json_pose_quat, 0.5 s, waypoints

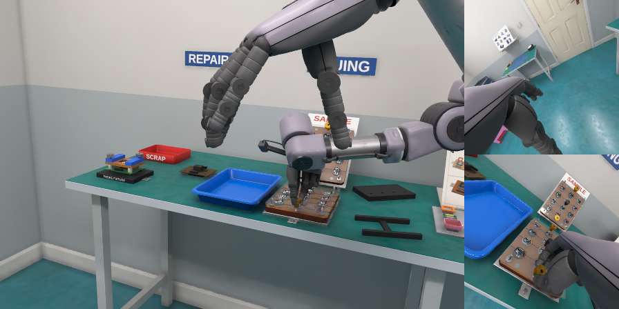R 489 -351 58, 2 1 -100, -37 -93 -1, 15, tips 14 32 123, 22 60 125, 5 64 126, -12 43 56, -28 40 50. L 581 258 348, 0 0 -100, -100 0 0, 96, tips 15 12 123, 26 -105 124, 5 -106 125, -16 -106 122, -40 -102 103. Base. Camera 604 624 421, 6 -97 -25, -100 -7 4
{"right": {"position": [0.489, -0.351, 0.058], "rotation": [0.004, -0.982, 0.190, -0.007], "gripper": 0.015, "thumb": [0.014, 0.032, 0.123], "index": [0.022, 0.060, 0.125], "middle": [0.005, 0.064, 0.126], "ring": [-0.012, 0.043, 0.056], "little": [-0.028, 0.040, 0.050]}, "left": {"position": [0.581, 0.258, 0.348], "rotation": [0.000, -0.707, 0.707, -0.001], "gripper": 0.096, "thumb": [0.015, 0.012, 0.123], "index": [0.026, -0.105, 0.124], "middle": [0.005, -0.106, 0.125], "ring": [-0.016, -0.106, 0.122], "little": [-0.040, -0.102, 0.103]}, "base": [0.000, 0.000, 0.000]}

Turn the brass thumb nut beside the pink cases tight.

{"right": {"position": [0.485, -0.349, 0.057], "rotation": [0.004, -0.947, 0.321, -0.004], "gripper": 0.000, "thumb": [0.023, 0.071, 0.103], "index": [0.020, 0.042, 0.117], "middle": [0.005, 0.039, 0.113], "ring": [-0.012, 0.043, 0.055]}, "left": {"position": [0.579, 0.258, 0.347], "rotation": [0.000, -0.707, 0.707, 0.000]}}
